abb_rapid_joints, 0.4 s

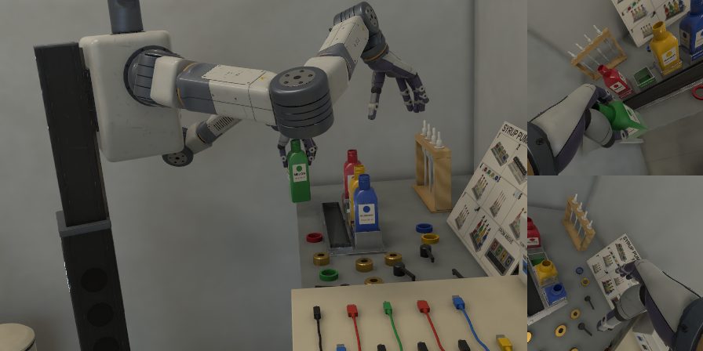R joints 73 62 -57 111 68 -80 35, 560 -279 352, 0 0 -100, 98 17 0, 96, tips 15 -12 123, 21 106 124, 4 106 125, -13 107 122, -28 104 102. L joints 25 29 -34 123 24 -89 31, 495 126 165, 0 0 -100, -96 27 -1, 50, tips 16 -13 124, 20 -78 125, 4 -78 125, -13 -77 122, -28 -85 110. Torso joints 735. Base. Camera -164 -1436 587, 32 91 -26, 93 -35 -9
T_ROB_R: MoveAbsJ [73.5,62.2,-56.6,111.2,68.2,-79.7,34.8], vmax, fine, tool0;
T_ROB_R: g_MoveTo 96.0;
T_ROB_R: Set_thumb [15.0,-12.1,123.1];
T_ROB_R: Set_index [21.1,105.7,124.2];
T_ROB_R: Set_middle [4.0,106.4,125.3];
T_ROB_R: Set_ring [-12.5,106.8,121.6];
T_ROB_R: Set_little [-28.1,104.4,102.2];
T_ROB_L: MoveAbsJ [25.0,29.4,-34.3,122.7,23.7,-89.2,30.7], vmax, fine, tool0;
T_ROB_L: g_MoveTo 49.6;
T_ROB_L: Set_thumb [16.1,-13.5,124.4];
T_ROB_L: Set_index [20.2,-78.1,125.5];
T_ROB_L: Set_middle [3.8,-78.0,125.1];
T_ROB_L: Set_ring [-12.8,-77.5,121.6];
T_ROB_L: Set_little [-27.8,-84.7,109.7];
Set_torso [735.2];
Set_base [0.0,0.0,0.0];

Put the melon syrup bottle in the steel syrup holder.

T_ROB_R: MoveAbsJ [73.6,62.2,-56.6,111.3,68.2,-79.8,34.9], vmax, fine, tool0;
T_ROB_R: Set_thumb [14.9,-12.0,123.1];
T_ROB_R: Set_index [21.1,105.6,124.2];
T_ROB_R: Set_middle [3.9,106.3,125.3];
T_ROB_R: Set_ring [-12.6,106.7,121.6];
T_ROB_R: Set_little [-28.1,104.3,102.2];
T_ROB_L: MoveAbsJ [35.1,18.1,-41.5,113.5,21.6,-92.6,30.8], vmax, fine, tool0;
T_ROB_L: g_MoveTo 34.8;
T_ROB_L: Set_thumb [15.1,-54.5,112.4];
T_ROB_L: Set_index [20.0,-53.7,119.4];
T_ROB_L: Set_middle [3.9,-64.9,121.9];
T_ROB_L: Set_ring [-12.1,-72.1,120.7];
T_ROB_L: Set_little [-27.8,-83.7,109.7];
